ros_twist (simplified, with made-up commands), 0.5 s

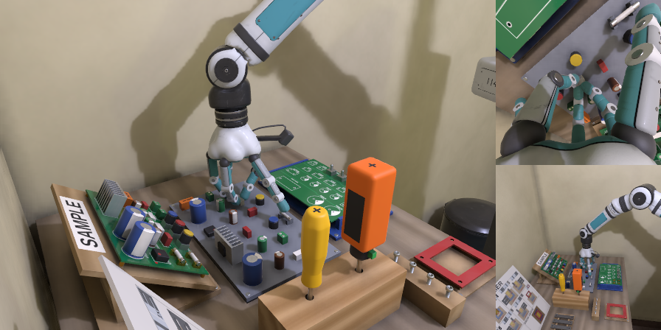R 692 -43 20, -3 8 -100, 93 36 0, 8, tips 0 -11 146, 105 -34 136, 7 10 146, -7 10 146, -105 -34 136. Base. Camera 790 604 420, -16 -88 -45, -98 19 -3

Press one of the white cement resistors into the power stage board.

twist: {linear: {x: -0.040, y: -0.009, z: 0.054}, angular: {x: 0.00, y: 0.00, z: 0.00}}
gripper: {position: 0.000}
thumb: {thumb_x: 0.000, thumb_y: 0.000, thumb_z: 0.000}
index: {index_x: -0.013, index_y: 0.003, index_z: 0.007}
middle: {middle_x: 0.000, middle_y: 0.000, middle_z: 0.000}
ring: {ring_x: 0.000, ring_y: 0.000, ring_z: 0.000}
little: {little_x: 0.013, little_y: 0.003, little_z: 0.007}
cmd_vel: {linear: {x: 0.000, y: 0.000}, angular: {z: 0.000}}
